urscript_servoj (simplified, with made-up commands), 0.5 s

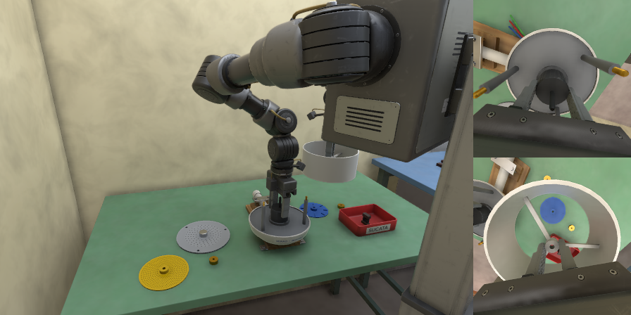R joints 93 23 -115 139 -72 -16 1, 337 -186 245, 0 0 -100, 36 -93 0, 25. L joints 81 -1 -128 110 -57 -20 -89, 343 58 113, 0 1 -100, -96 30 0, 56. Torso joints 916. Base. Camera -210 676 596, 73 -58 -35, -62 -78 0
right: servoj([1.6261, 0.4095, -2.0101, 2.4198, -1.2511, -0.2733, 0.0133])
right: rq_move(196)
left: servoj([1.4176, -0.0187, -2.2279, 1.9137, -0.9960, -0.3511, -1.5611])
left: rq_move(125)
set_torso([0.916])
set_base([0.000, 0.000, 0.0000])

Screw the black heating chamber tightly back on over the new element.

right: servoj([1.6280, 0.4105, -2.0095, 2.4222, -1.2514, -0.2721, 0.0146])
right: rq_move(255)
left: servoj([1.4528, -0.0525, -2.2863, 1.9208, -0.9309, -0.3426, -2.6617])
left: rq_move(147)
set_base([0.000, 0.000, -0.0003])
